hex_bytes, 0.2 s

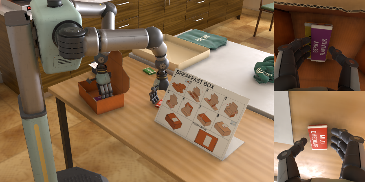R 141 985 1556, 3 100 -3, -85 4 53, 63, tips 0 -42 145, 23 38 146, 0 38 146, -23 38 146. L -190 957 1578, 0 100 -2, -52 1 85, 49, tips 0 34 145, 23 -32 147, 0 -32 147, -23 -32 147. Base. Camera 1011, 0 51 86, 100 0 0

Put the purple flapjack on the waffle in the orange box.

8087FF84C80F8027FF9E580083A8018007D78008007D18008007D180080380166E80383180292580082D8018007D18058007D97FF8007D9800800800800
